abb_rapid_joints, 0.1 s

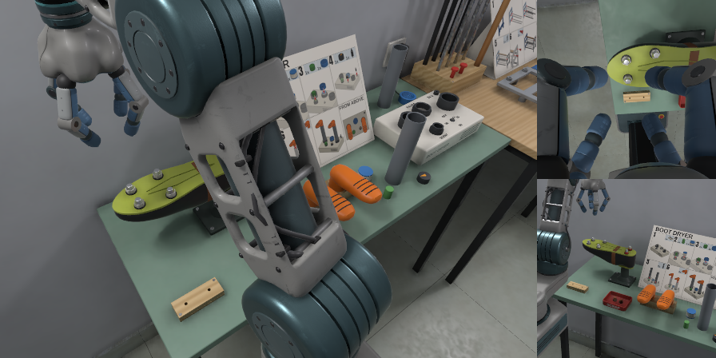R joints -2 -8 24 67 5 89 145, 648 76 328, 0 0 -100, -76 -64 0, 60, tips 0 -40 157, 39 0 158, 0 39 158, -39 0 157. Torso joints 583. Base. Camera 123 151 677, 56 -43 -71, -59 -81 2
MoveAbsJ [-2.5,-7.8,24.2,67.0,5.4,88.7,144.7], vmax, fine, tool0;
g_MoveTo 59.9;
Set_thumb [0.0,-39.6,157.5];
Set_index [39.4,0.0,157.5];
Set_middle [0.0,39.3,157.8];
Set_ring [-39.2,0.0,157.5];
Set_torso [582.9];
Set_base [0.0,0.0,0.0];

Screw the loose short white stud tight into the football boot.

Stop;
